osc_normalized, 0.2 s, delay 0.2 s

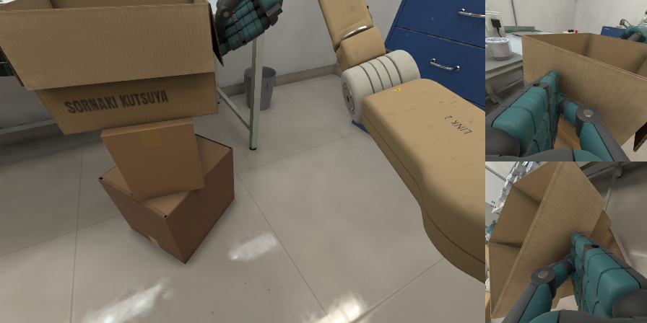R 854 -257 772, 40 71 -58, 29 -70 -65, 0, tips 0 11 180, 43 20 197, 14 20 197, -14 20 197, -43 20 197. L 914 167 760, 44 -86 -25, -87 -48 12, 0, tips 0 -14 179, 43 -25 197, 14 -25 197, -14 -25 197, -43 -25 197. Head -26 43. Camera 256 -37 910, 65 -32 -69, -44 -90 0

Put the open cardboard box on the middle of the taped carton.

[-0.090, -0.152, -0.001, 0.000, 0.000, 0.000, 1.00, 0.000, 0.000, 0.000, 0.000, 0.000, 0.000, 0.000, 0.000, 0.000, 0.000, 0.000, 0.000, 0.000, 0.000, 0.000, -0.019, 0.174, -0.005, 0.000, 0.000, 0.000, 1.00, 0.000, 0.000, 0.000, 0.000, 0.000, 0.000, 0.000, 0.000, 0.000, 0.000, 0.000, 0.000, 0.000, 0.000, 0.000, 0.000, 0.000]
